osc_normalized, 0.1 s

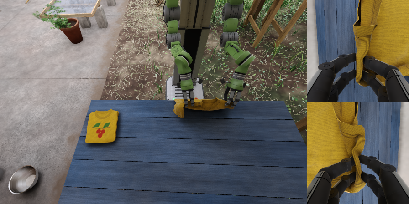R 671 -84 974, 59 18 -78, 80 1 61, 0, tips 17 -7 148, 18 8 149, -18 8 149, -18 -7 149. L 669 145 974, 60 -17 -78, -79 0 -61, 0, tips 19 7 147, 18 -8 147, -18 -7 148, -18 8 148. Base. Camera 1173 -219 1750, -55 -8 -83, -6 100 -6

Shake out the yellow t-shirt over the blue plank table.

[0.007, 0.000, -0.009, -0.005, -0.004, 0.001, 1.00, 0.000, 0.000, 0.000, 0.000, 0.000, 0.000, 0.000, 0.000, 0.000, 0.000, 0.000, 0.000, 0.010, 0.001, -0.012, 0.000, 0.000, 0.000, 1.00, 0.000, 0.000, 0.000, 0.000, 0.000, 0.000, 0.000, 0.000, 0.000, 0.000, 0.000, 0.000, 0.000, 0.000, 0.000]
